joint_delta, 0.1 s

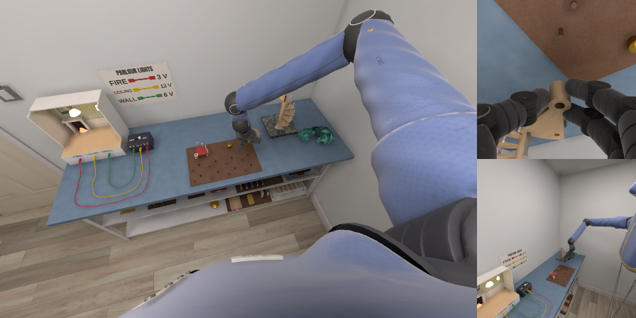R joints 90 30 -125 103 -68 -34 115, 783 -254 150, 37 -31 -88, 63 77 0, 13, tips 0 -18 176, 15 18 177, -15 17 177. Torso joints 929. Base. Head -14 54. Camera 130 -22 934, 56 -14 -82, -25 -97 0

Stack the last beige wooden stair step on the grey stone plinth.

R550582486525600517258487t500508497i500495499m500494498 T496 B500500500
